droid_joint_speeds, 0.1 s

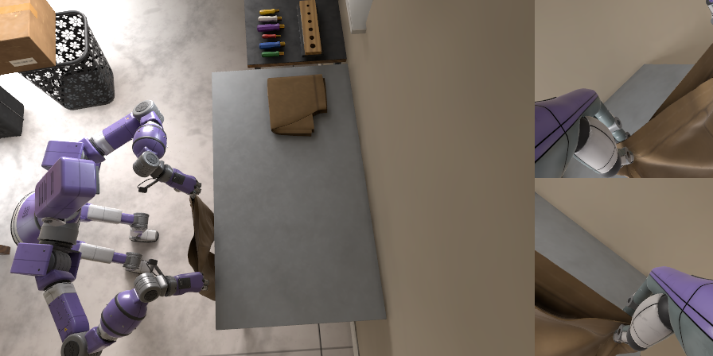R joints 131 58 -80 107 -110 68 -139, 597 -202 226, 17 4 -99, 96 21 17, 0, tips 14 39 124, 22 50 125, 3 50 126, -12 47 122. L joints 122 46 -61 121 63 -90 56, 531 104 256, 18 -4 -98, -96 22 -19, 0, tips 14 -39 123, 22 -47 125, 4 -47 126, -12 -47 121. Torso joints 326. Base. Camera 869 -277 1627, -5 32 -95, 100 8 -2

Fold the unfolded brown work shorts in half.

[-0.19, -0.18, -0.10, -0.29, -0.17, -0.25, -0.05, 1.00, 0.000, 0.000, 0.000, 0.000, 0.000, 0.000, 0.000, 0.000, 0.000, 0.000, 0.000, 0.000, -0.21, -0.10, -0.19, -0.19, -0.38, 0.04, 0.16, 1.00, 0.000, 0.000, 0.000, 0.000, 0.000, 0.000, 0.000, 0.000, 0.000, 0.000, 0.000, 0.000, 0.000, 0.000, 0.000, 0.00]
